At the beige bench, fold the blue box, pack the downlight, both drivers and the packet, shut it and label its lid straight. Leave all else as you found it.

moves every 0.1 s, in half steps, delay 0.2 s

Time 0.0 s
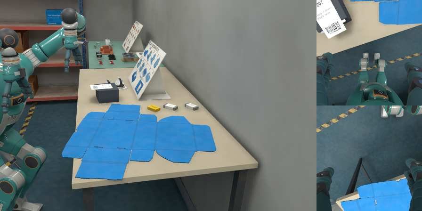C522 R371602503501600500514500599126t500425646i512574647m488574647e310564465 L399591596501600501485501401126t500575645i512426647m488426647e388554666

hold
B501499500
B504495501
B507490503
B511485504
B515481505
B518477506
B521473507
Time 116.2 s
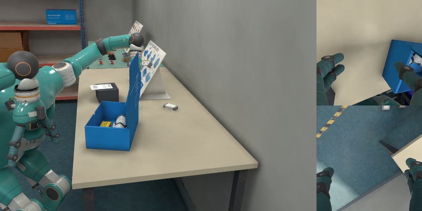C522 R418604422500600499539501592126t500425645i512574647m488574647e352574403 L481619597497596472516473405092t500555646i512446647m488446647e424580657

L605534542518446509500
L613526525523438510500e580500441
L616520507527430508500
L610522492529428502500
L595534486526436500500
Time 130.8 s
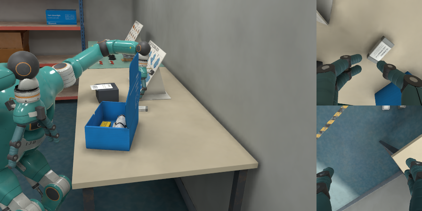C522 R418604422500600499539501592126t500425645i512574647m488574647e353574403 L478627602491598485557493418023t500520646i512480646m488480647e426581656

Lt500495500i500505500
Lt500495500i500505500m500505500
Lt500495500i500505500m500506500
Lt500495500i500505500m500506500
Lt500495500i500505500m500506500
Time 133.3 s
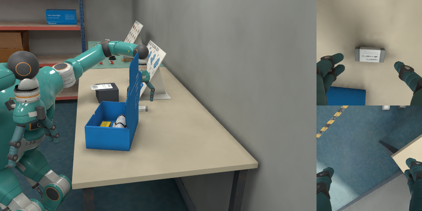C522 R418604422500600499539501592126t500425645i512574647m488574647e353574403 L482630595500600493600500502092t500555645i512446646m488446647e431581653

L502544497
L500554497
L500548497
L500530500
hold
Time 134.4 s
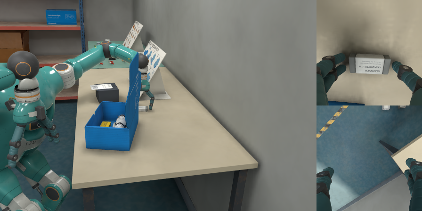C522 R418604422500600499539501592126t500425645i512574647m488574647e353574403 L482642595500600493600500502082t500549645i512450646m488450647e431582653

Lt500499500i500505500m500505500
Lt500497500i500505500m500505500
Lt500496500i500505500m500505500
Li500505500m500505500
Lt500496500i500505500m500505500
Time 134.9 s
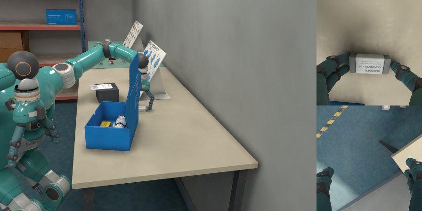C522 R418604422500600499539501592126t500425645i512574647m488574647e353574403 L482642595500600493600500502071t500547645i512459646m488458647e431582653

Lt500501500i500500501m500501500
Lt500496500i500503500m500503500
Lt500491500i500506500m500506500
Lt500487499i500509499m500508499
Li500509499m500508499
Lt500488499i500510499m500510499
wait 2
L500486500
L500468500
L500436500
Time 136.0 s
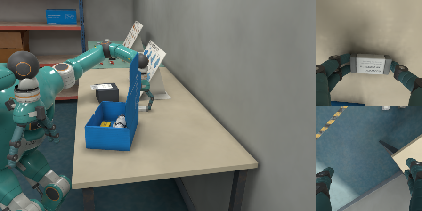C522 R418604422500600499539501592126t500425645i512574647m488574647e353574403 L482639595500600493600500502068t500545645i512460647m488460647e431582653

L497408498
L479402491
L456412485502500501500
L431442474502504501500
L412470459502510501500
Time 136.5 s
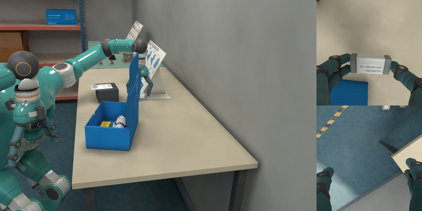C522 R418604422500600499539501592126t500425645i512574647m488574647e353574403 L477619593500600493600500502068t500545645i512460647m488460647e431580652

L412486444502520501500
L422490428500532500500
L436490414500544500500e549484457
L450488405502552501500e564476438
L462486399500560500500e572478422
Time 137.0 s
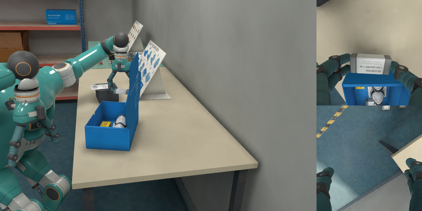C522 R418604423500600499539501592126t500425645i512574647m488574647e353574403 L456613576500600494598499478068t500545645i512460647m488460647e436577648

L471486398500564500500e572482409
L476488395500568500500
L480490393499570502500
L484494394499572502500
L486502395499574502500
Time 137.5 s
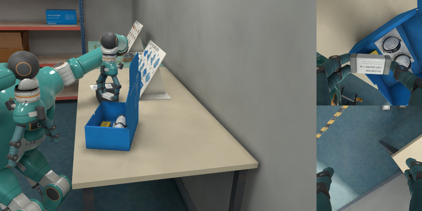C522 R418604422500600499539501592126t500425645i512574647m488574647e353574403 L448610548497600497567500426068t500545645i512460647m488460647e455572621

L488516396499576502500e534506389
L489532400498576503500
L492556420498562503500
L496580443499546502500
L498598470497526500500
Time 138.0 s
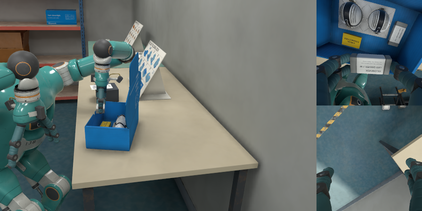C522 R418604422500600499539501592126t500425645i512574647m488574647e353574403 L445619520493600501501501400068t500545645i512460647m488460647e464576592

L499600489
L500578500498502499500
L500548500
L500528500500500500500
L499514502t500491499i500508499m500507499
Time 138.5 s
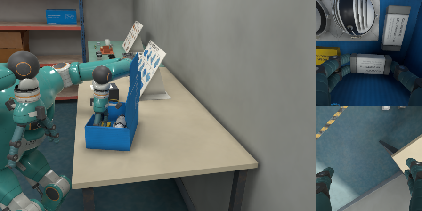C522 R418604423500600499539501592126t500425645i512574647m488574647e353574403 L445638517493600501493500400068t500545645i512460647m488460647e467589588

L499506502t500497500i500503500m500502500
L500502500t500501500i500499500m500499500
Lt500502500i500498500m500498500e499490502
Lt500503500i500496500m500497500
Lt500504500i500496500m500496500
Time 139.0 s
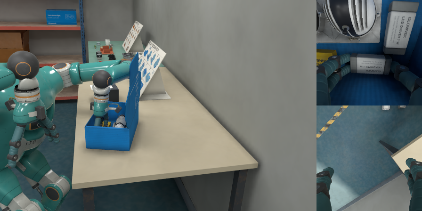C522 R418604422500600499539501592126t500425645i512574647m488574647e353574403 L445640517493600501493500400071t500547645i512459647m488458647e467589589

Li500494500m500494500
Lt500501500
hold
Lt500499500
hold
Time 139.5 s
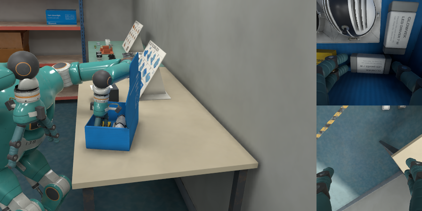C522 R418604422500600499539501592126t500425645i512574647m488574647e353574403 L445640517493600501493500400080t500550645i512452647m488452647e467589589

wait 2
R523498529517478495500 L500448500
R548500558536456490500 L503398500
R560510573544444483500 L501378498
R563520575543440478500t500504500i500496500m500496500 L500390500498500499500
R563520575542438472500t500512500i500488500m500488500 L496424499493506489500
R562512574540438465500t500512500 L494468498489514479500t500499500i500501500m500501500
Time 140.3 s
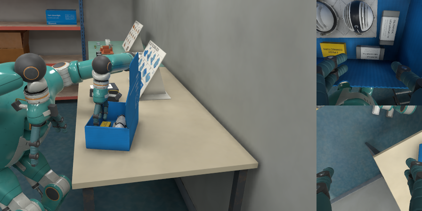C522 R429605435505597525506475597126t500425645i512574647m488574647e360576403 L445620517493600500493500400080t500549645i512452647m488452647e465578588

R561496571535438459500t500510499i500490499m500490499 L490502500485516473500
R561478565531438453500t500507499i500490499m500490499 L490518503487514474500
R558458559525438449500t500506500i500489500m500489500e549510513 L495516503491508485500
R555442553522438443500t500505500i500488500m500488500e550504517 L499506502497502495500e498496509
R553428549518440438500t500506500i500487500m500488500 L500500500
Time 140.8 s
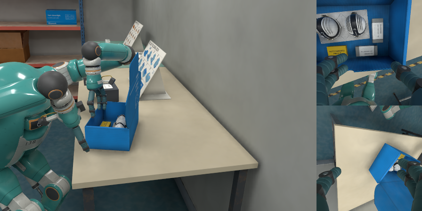C522 R446603455512579560441457569099t500441645i512557646m488557646e372581405 L443615517512599490481492402079t500549645i512453647m488453647e464575590

R551424548517442437500t500507500i500488500m500488500
R553432552516446434500t500508500i500488500m500488500
R555442556520452432500t500509500i500488500m500488500
R557450560523458429500t500509500i500489500m500489500
R558460566523462429500t500509500i500495500m500495500
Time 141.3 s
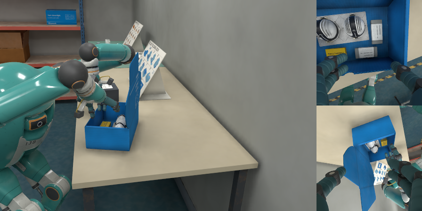C522 R460583470515559579402499520071t500450645i512539647m488539647e388584412 L443615517513598489481491402079t500549645i512453647m488453647e464574591

R556472574523470432500t500509500i500496500m500496500
R550484575520478442500t500512500i500498500
R529492548513488464500t500505499i500494499m500494499
R509498517t500502500i500499500m500499500
R500500500t500503500i500498500m500498500
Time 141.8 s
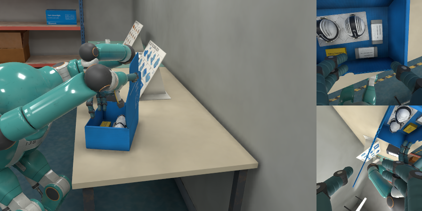C522 R475574489518531593417555497046t500466645i512529646m488530646e401593420 L443615517513598489481491402079t500549645i512453647m488453647e464574591

Rt500511498i500494499m500494499
Rt500501500i500501500m500499500
Rt500500501i500503500m500503500
R501504511t500497501 L500510500
R504510531 L501526498
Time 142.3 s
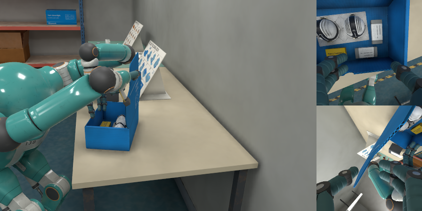C522 R475574489518531593417556498040t500470645i512527646m488527646e401593420 L443615517513598489481491402079t500549645i512453647m488453647e464574591

R505514545 L501538498
R506516551498498496500 L501542498
R507510543496494476500 L494536498
R504502531491490450500 L483528499
R495498519485488432500e493508492 L482516501
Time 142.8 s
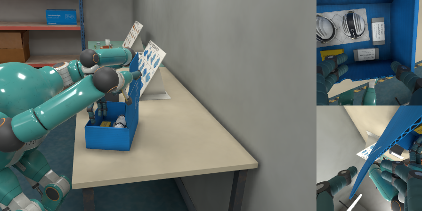C522 R476577499518531593419559496043t500469645i512529646m488530646e404595423 L444624517513598489481491402079t500549645i512453647m488453647e465579590

R486498512479490420500 L490508500
R479500507474492416500 L497502500
R475502506471494417500
R477508507469494417500
R479510507464490416500
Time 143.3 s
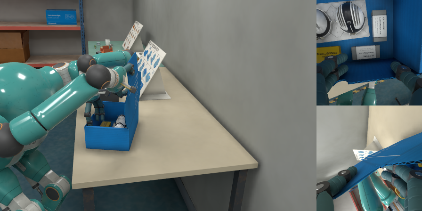C522 R473578504534532589481595473045t500469645i512532647m488530646e399599418 L441626517513598488481491402079t500549645i512453647m488453647e465580590

R482514506461488416500i500497500
R485516506457486418500i500497500 Lt500500501
R488520503455486419500i500496500e481512485
R488528506450482418500t500503499i500500501m500499500e483514486 L498500499500500500500
Rt500506499i500501500m500496500 Lt500502500
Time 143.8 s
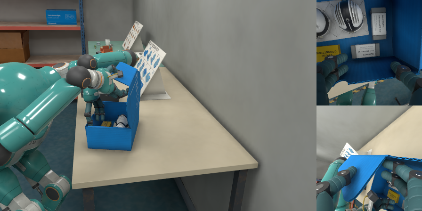C522 R468581504550530581549567445043t500468646i512526646m488530646e393602413 L441627517513599489481491402077t500547646i512453647m488453647e466580590

R504498498507500513500t500505499i500503500m500498500
R510486497532510556500t500503500i500504500
R512484494538512571500t500502500m500501500
R511484489539512574500t500499500m500502500 L504478508t500492500i500508500m500508500e496484512
R510482490539512574500t500498500 L511436521497502500500t500488500i500512500m500512500e488466531
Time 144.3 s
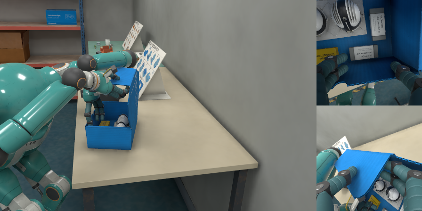C522 R469581505548531582546571446040t500470645i512528646m488528646e394602414 L441627517513598489482491402079t500549646i512453647m488453647e465580590

R499480472530510559500 L516426551493500502500i500512500m500512500e484470569
R482476435515504532500 L513454587489500504500t500490500i500512500m500512500
R482476420492492507500 L509480609488500506500t500498500i500502500m500502500
R495488438465472490500 L505490616488500506500t500493498i500505499m500505499
R511498463449458480500 L507492617488500506500t500498500i500501500m500501500
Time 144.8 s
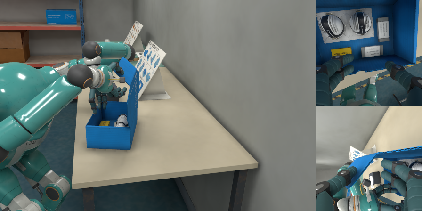C522 R467575494538532587501594465043t500469645i512529646m488529646e392598412 L443614531511598482481485403051t500535646i512467647m488467647e460576613

R519506482443454476500 L507492617488502506500t500495499i500505499m500504499
R523510493440454473500 L515482611488504503500t500498500i500502500m500502500
R524508496439454475500 L529464596487510500500t500496500i500503500m500503500
R524508496439452475500 L547444573491518495500t500500501i500500501m500500501
R524510496440452476500 L566428539495526491500t500501500
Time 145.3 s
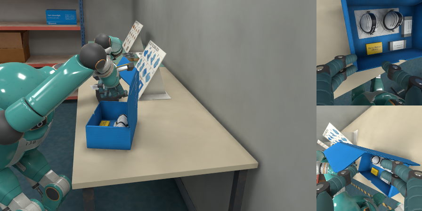C522 R470577486517566573537565433043t500469645i512529646m488529646e406583428 L446611561506595470480472406043t500531645i512470646m488470646e432578651

R524512496441454474500e519436566 L577418512496530486500i500499500
R522512494441454474500e508442555 L580414505497530485500e548496464
R515508497455464480500 L578416505498534483500
R507502498477484490500 L582422503500540480500
L585446498507554475500
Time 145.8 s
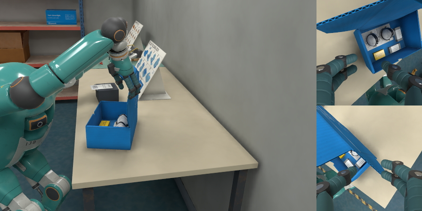C522 R476580484512593535576514437043t500469645i512529646m488529646e411568445 L464589569507593463454470416044t500531645i512470647m488470647e438577646

R501502498 L580482492516570470500
L559502493517562472500
L528506497510532485500
L506502499
hold
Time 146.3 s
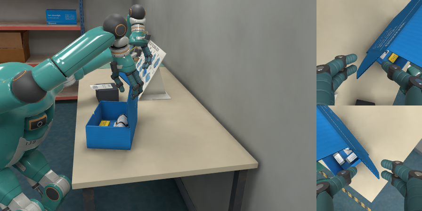C522 R477581484513595530579508439043t500469645i512529646m488529646e411568445 L483581569508594468414490449044t500531645i512470647m488470647e449577634

hold
R503520505487492497500t500508500i500493500m500492500e499496504 L495522503514502496500t500492500i500508500m500509499
R504540511472486496500t500512500i500489500m500489500e499492507 L488542509528504494500t500489500i500512500m500512499e494494501
R503546512470490497500t500503500i500500501m500499500e503496510 L485546509531500493500t500495500i500504500m500504500e495488503
R503538510474500497500t500507498i500495499m500495499 L489538507525492494500t500497499i500503499m500504499e497492500
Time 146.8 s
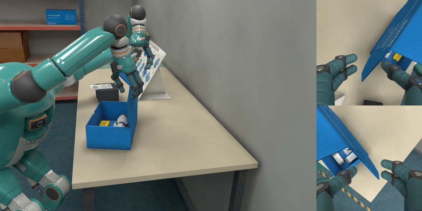C522 R477585485513597521582501442032t500475645i512524646m488524646e411567446 L482586570511597478413499451032t500525645i512476647m488476647e449576634

R502528504483518502500t500503500i500497500m500497500 L495528503517478501500t500497500i500504500m500503500e499488494
R502512501493538502500i500495500 L499514502508460503500t500498500i500503500m500502500e499488494
R493504499502558501500t500502501i500497501m500497501 L491504498499442502500t500494499i500505499m500504499e496490499
R482502501507570498500t500508498i500494499m500494499 L483502499493430499500t500498500i500502500m500502500
R475502503510576497500t500515494i500488496m500488496 L476500499490424500500t500498500i500502500
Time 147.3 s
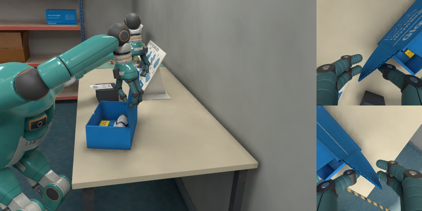C522 R478591486515599505570493429023t500480645i512520646m488520646e412566447 L481592571514599494426507433023t500521645i512481646m488480646e448573633

R474502507511576496500t500509496i500494497m500492497 L471500495488424499500t500495498i500504499m500505499
R473502509515576491500t500502499i500502500m500497499 L471502492485424493500t500491497i500507498m500509498
R471502511518574486500t500501500m500498500 L470504489480426490500i500505498
R470504515524572486500t500501500e470492461 L470504487477428487500i500504499
R474504517527572485500t500504498i500501500m500497499 L472504483474430487500i500501500m500507498
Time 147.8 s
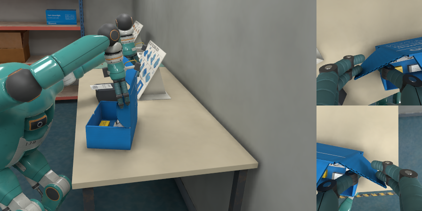C522 R471592487523597503507502400017t500482645i512513644m488519646e406566439 L474592570522597495487498401018t500519645i512487645m488481646e446573636

R477504523530570488500t500505498m500496499 L478504480471430492500t500493497m500506498
R482504529533570490500 L481504475465430496500t500494498i500498501m500505499e491492505
R488504531536568493500t500508497i500498500m500496499e494510485 L485504470462430496500m500503499
R491504534541564494500m500495499 L489504469460434496500t500495499m500503500
R496506535548558494500t500508497i500498500m500494499 L494506465453442499500i500498500
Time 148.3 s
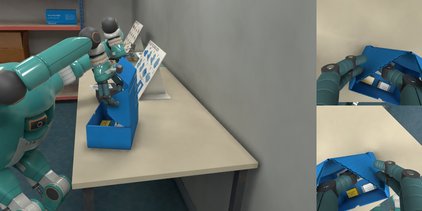C522 R465593495538592510443532425019t500481645i512515645m488519646e401565432 L467593563538592488552468421018t500519645i512487645m488482646e443571638

R501506531547544496500t500507498 L499506469454456500500
R501502506508504499500 L501502496490496500500t500498499m500503500
R500498480469464501500t500505499m500496499 L501496521531536499500i500498501m500502500
R505496468452442503500t500503499i500501500 L507494533547558499500t500499499
R507494465455432503500t500501500m500498500 L511494531542568498500m500501500
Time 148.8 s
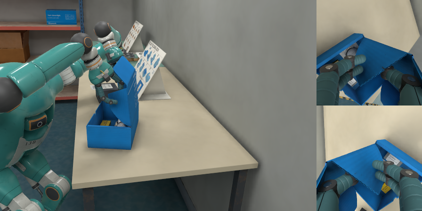C522 R464593499543588518430546446015t500483645i512513645m488518646e401567430 L466594559542588479567454441018t500518645i512486645m488481646e443572639

R509490469470424497500m500499500 L512490530529576492500t500499500i500500499
R513486474485418493500t500499500m500501500 L513486526515582491500t500501500m500499500
R513482477495414491500t500498500i500502500m500502500 L513482523506586489500t500502500i500499499m500497500
R513478477497416490500t500496500i500503500m500504500 L516476522501584488500t500504500i500497500m500496500
R516464477509434492500t500490500i500511501m500510500 L517462521490566490500t500508500i500491501m500492500
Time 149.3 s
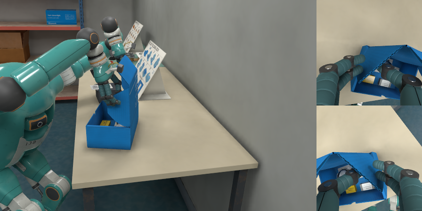C522 R467590491535591522495525403017t500482645i512515645m488519646e401571429 L469591567533591476500475403020t500519645i512485645m488481646e439575645

R518452481521462499500t500489500i500513501e504506501 L518450519478538498500t500510500i500488501m500491500
R518462486525510517500t500491500i500511501m500507500e509490515 L519460512475492519500i500489501
R519482495522550537500e513480528 L522482504479450540500
R520494498519570548500 L521496499483430550500e519494482
R518498499517576549500 L518498499486426553500e516490482
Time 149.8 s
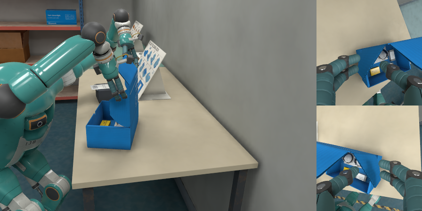C522 R470581487525587542512540409040t500471645i512527646m488528646e403571431 L473581571522587457482460410040t500530645i512473646m488471647e435576648

R517502501516576548500i500501500 L517500501488426551500
R516510500514572547500 L517508498487428549500
R513528503513556535500 L512532497490444538500
R506546505509538525500 L505548494495462526500
R500536503504518514500 L501534496497480513500
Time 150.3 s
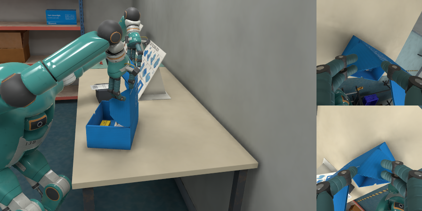C522 R475582487513589544437541434042t500470645i512529646m488529646e408569438 L478583570510589455559458431042t500530645i512471646m488470647e437575646

R500512500502506504500
hold
R500500500 L500500500
R499500502 L500500497500500500500
R493502512500506503500 L494504488499494504500
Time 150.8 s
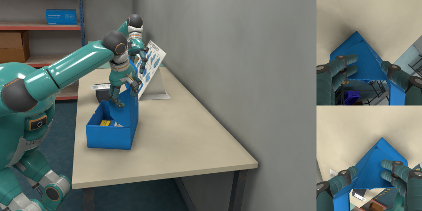C522 R476588487511589545426537444043t500470645i512529646m488529646e408571437 L478588570508589455571463440043t500530645i512471646m488470647e436576647

R484504523501514506500 L489506479498488509500
R487506530502520507500 L490506474498484509500
R492506532504522508500 L492504471499486507500
R494506533502514504500 L492504471499492502500
R491506534500504497500 L489506471500498497500
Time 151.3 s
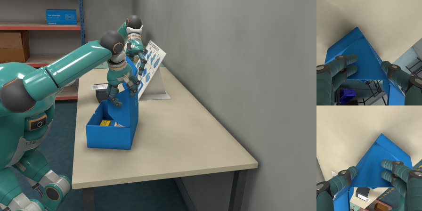C522 R473589492512589545418534453043t500470645i512529646m488530646e407571436 L477590565507589454578466447043t500530645i512471646m488470647e438576645

R480512522499500494500i500501501m500500501 L478512483499500494500
R468518508501500493500 L467518494501500493500
R463522502501500493500 L463522502499500492500m500501500
R463526502501500493500 L463524502499500492500
R466528504499500492500 L468528502501500493500m500501500
